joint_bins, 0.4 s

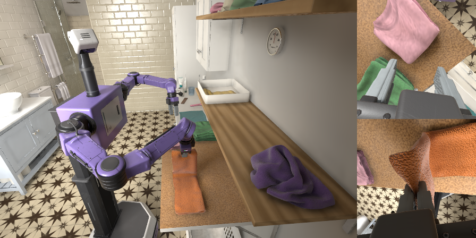R joints 80 38 101 94 -53 -98 71, 515 -76 1045, -8 33 -94, 21 -92 -34, 9. L joints 71 97 108 123 74 93 38, 396 366 1052, 9 -23 -97, -64 73 -23, 62. Torso joints 838. Base. Camera 597 -817 1647, -12 87 -47, 99 12 -3

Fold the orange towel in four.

106 154 143 116 141 133 82 19 128 128 129 128 128 129 128 167 127 128 128 128
